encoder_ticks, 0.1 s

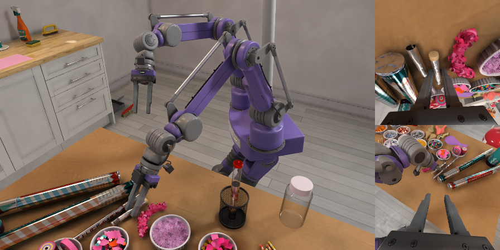R joints -39 28 77 24 57 130, 473 322 228, 12 60 -79, 98 -19 0, 34. L joints 36 27 116 3 51 2, 518 571 17, 44 33 -83, -61 79 0, 21. Torso joints 299. Camera 401 1168 712, -9 -83 -55, -99 11 -1
1610,2369,2927,2318,2699,3524,34,2453,2353,3363,2084,2625,2071,21,299

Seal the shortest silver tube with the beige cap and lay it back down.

1610,2368,2927,2318,2699,3524,34,2454,2342,3344,2084,2624,2070,21,299
